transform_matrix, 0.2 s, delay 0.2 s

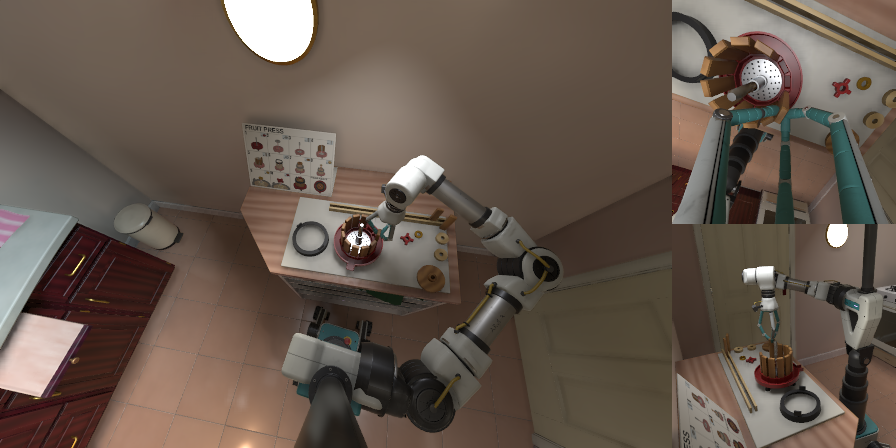R 473 -50 190, 0 4 -100, -4 -100 -4, 6, tips 0 -14 199, 4 5 197, -4 5 197. Base. Camera 103 11 946, 43 13 -90, 28 -96 0
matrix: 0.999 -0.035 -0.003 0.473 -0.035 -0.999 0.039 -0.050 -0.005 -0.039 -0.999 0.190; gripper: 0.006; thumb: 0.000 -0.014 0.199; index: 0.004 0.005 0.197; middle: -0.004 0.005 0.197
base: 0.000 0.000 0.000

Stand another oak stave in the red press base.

matrix: 1.000 -0.028 -0.006 0.473 -0.027 -0.999 0.047 -0.050 -0.007 -0.047 -0.999 0.163; gripper: 0.000; thumb: 0.000 0.002 0.193; index: -0.009 -0.005 0.190; middle: 0.008 -0.005 0.191
